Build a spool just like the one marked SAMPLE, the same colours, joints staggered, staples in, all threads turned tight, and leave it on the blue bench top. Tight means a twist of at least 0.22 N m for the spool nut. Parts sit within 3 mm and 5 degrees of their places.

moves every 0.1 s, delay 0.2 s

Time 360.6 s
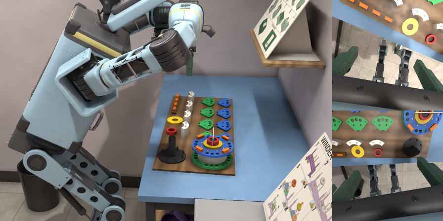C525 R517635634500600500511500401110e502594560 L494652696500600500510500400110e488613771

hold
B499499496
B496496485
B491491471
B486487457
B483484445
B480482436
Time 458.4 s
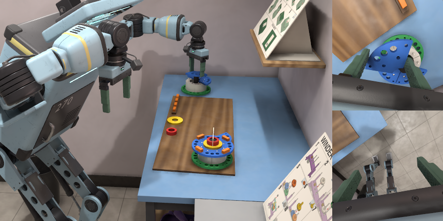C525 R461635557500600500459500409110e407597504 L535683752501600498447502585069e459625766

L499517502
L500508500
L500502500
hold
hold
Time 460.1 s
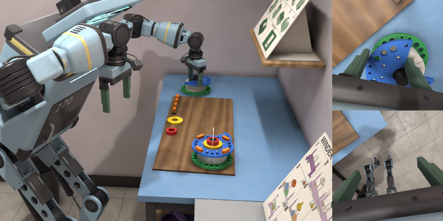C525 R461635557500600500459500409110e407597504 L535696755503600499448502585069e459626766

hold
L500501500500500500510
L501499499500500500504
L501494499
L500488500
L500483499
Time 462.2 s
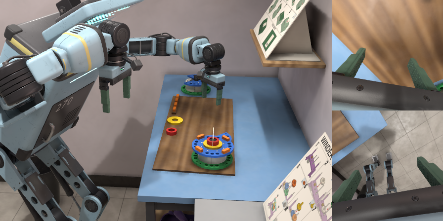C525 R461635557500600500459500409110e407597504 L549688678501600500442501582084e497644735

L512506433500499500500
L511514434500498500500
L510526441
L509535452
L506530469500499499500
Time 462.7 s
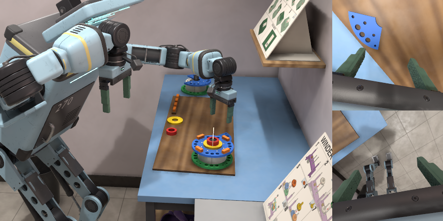C525 R461635556500600500459500409110e407597504 L554694642500600500440500580084e509649704

L503519484
L502508495
hold
hold
L500501501
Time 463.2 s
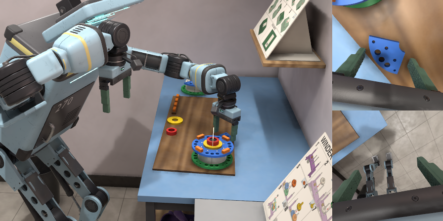C525 R461635557500600500459500409110e407597504 L556703633500600500439500579084e510652694

L500501500
L501503499
L501506498
L501507499
L500506499
L500504499
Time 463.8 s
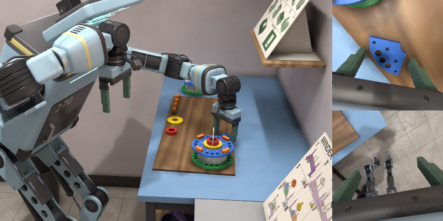C525 R461635557500600500459500409110e407597504 L556705632500600500439500579084e509653694

L500503500500500500480
hold
hold
hold
L500499500
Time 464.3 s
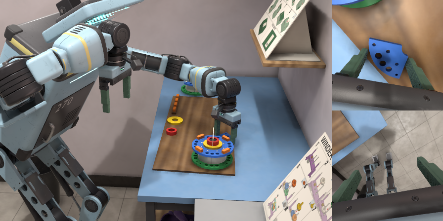C525 R461635557500600500459500409110e407597504 L557706632500600500439500579070e509654694

L500494500
L499486503500498500500
L497473513500491500500
L494462525500483500500e500484527
L490456542500472500500e496482542
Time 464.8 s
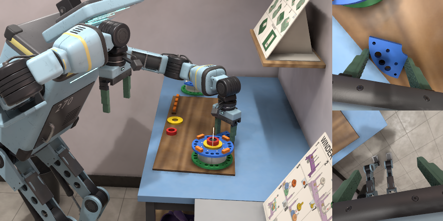C525 R461635556500600500459500409110e407597504 L556702633500600500437500577069e509652697

L486456557500463501500e490485553
L484462565499458501500e484488557
L484471567500456500500e478489557
L483484567500455500500
L482494568500455501500
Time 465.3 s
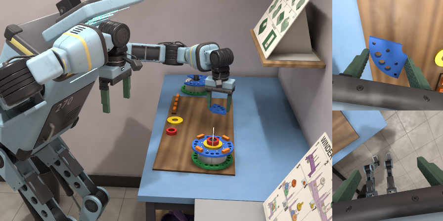C525 R461635557500600500459500409110e407597504 L550680661501600499403501525069e503644725

L483499568500455501500
L483500569500454501500
L483500569500455500500
L483499567500456500500
L483499568500455500500
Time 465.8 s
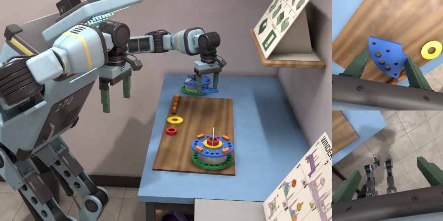C525 R461635557500600500459500409110e407597504 L541678698501600499418500443069e482637752

L483499567500456500500
L483499567500456500500
L483499568500455500500e460481516
L483499567500455500500e466483511
L484501565500457500500e470486508
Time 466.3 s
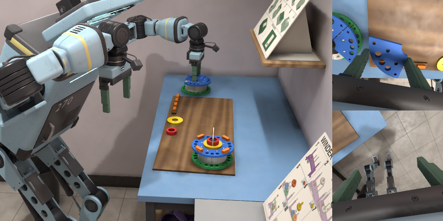C525 R461635557500600500459500409110e407597504 L532677735501600499489499401069e458624766

L485504559500462501500e477489505
L487510549500468500500
L492523533501478500500
L496532517501489500500
L499527506
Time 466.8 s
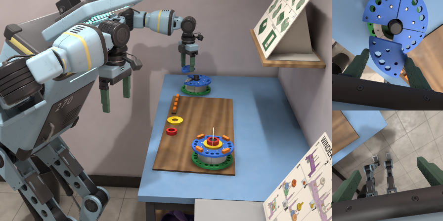C525 R461635557500600500459500409110e407596504 L525681767501600498557498418069e447619768

L499517501500499500500
L500508500
hold
L500500499
hold
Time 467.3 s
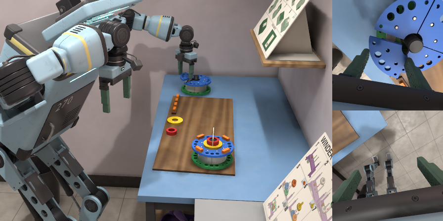C525 R461635557500600500459500409110e407596504 L524691769501600499562498422069e448620768

L500500500500501500500
L502501501500503500500
L504503500499504500500
L504504500499504500500
L503504501
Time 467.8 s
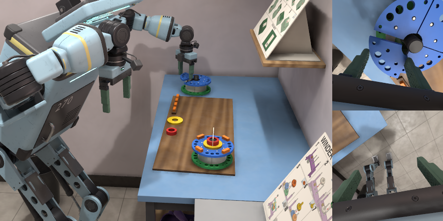C525 R461635557500600500459500409110e407596504 L525692769501600498560498420069e449620768

L501504501500501500500
L500504500
L500503499
L500502499
L500501500
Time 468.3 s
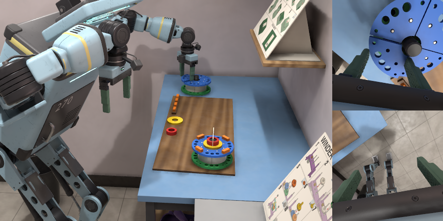C525 R461635557500600500459500409110e407596504 L526694769501600498557498418069e450621768

hold
hold
L500500500500500500510
L500500500500500500504
hold
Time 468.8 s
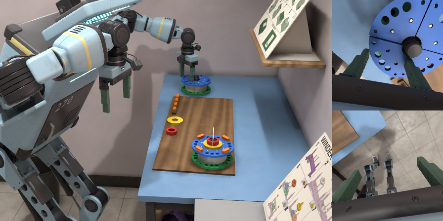C525 R461635557500600500459500409110e407596504 L526695769501600498557498418071e450621768

L499500501
hold
L500500500
hold
hold
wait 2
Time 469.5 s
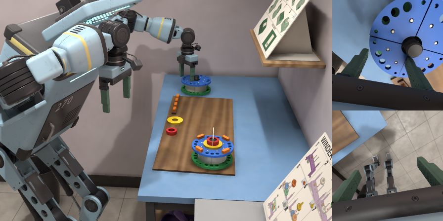C525 R461635557500600500459500409110e407596504 L526695769500600498557498418073e450621768

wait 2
L499501500
hold
L500500501
hold
L500500500
L500499499
L500494499
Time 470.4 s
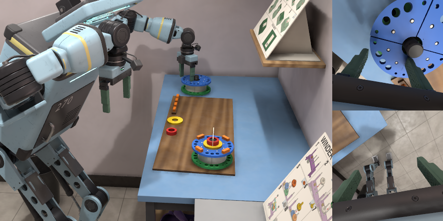C525 R461635557500600500459500409110e407596504 L526695770501600498557498418073e450621768

L499488497500502500500
L495483488500508500500
L491481475500516500465
L485490458501527500500e487496502
L480503446501536500500
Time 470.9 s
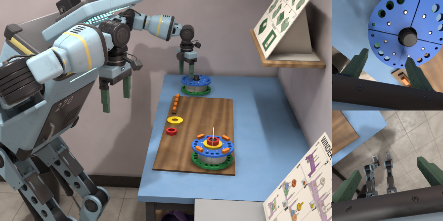C525 R461635557500600500459500409110e407596504 L523688764500600498546498411069e447618768

L480520444501536500500
L482531452501531501500
L488528468500521501500
L494519483499511500500
L498508493499505500500
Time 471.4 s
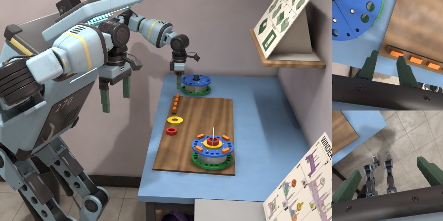C525 R461635557500600500459500409110e407597504 L514697738500600501491501400038e446618768

hold
L500500500
hold
L500501500
L500505499500499500500
L500509497
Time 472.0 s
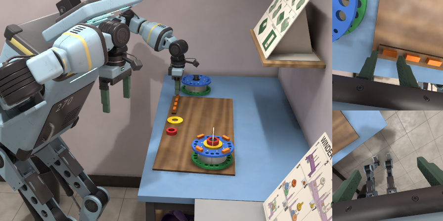C525 R461635557500600500459500409110e407597504 L513700737500600500486500401038e447619768

L501511497500499500500
L501510498
L500506499
L500503500500500500483
hold
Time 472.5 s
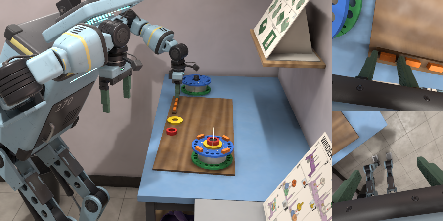C525 R461635557500600500459500409110e407597504 L513704735500600500488500401038e449620768

hold
hold
hold
L500495500
L500487501
L501474504500502500500e490498502
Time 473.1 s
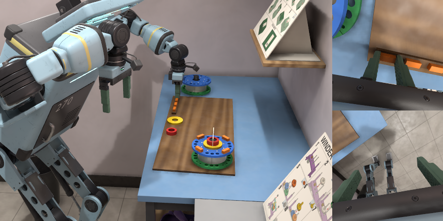C525 R461635557500600500459500409110e407597504 L513705736500600500488500401029e449620768

L504464509500505500500e489497502
L508467524500513500500e489497502
L513476540500521500500
L517488553499527500500
L519496559499531500500
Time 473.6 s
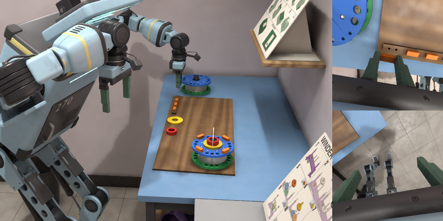C525 R461635556500600500459500409110e407597504 L516690743500600500473500404029e444618769

L519500561500533500500
L518501557501531499500
L514502545501524499500
L510503531501517500500
L505505517501509500500
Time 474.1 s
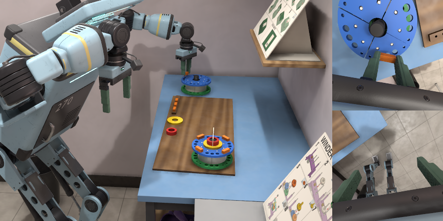C525 R461635557500600500459500409110e407597504 L526688774501600498426499432029e450621768

L502506506
hold
hold
L500501500500501500500
hold
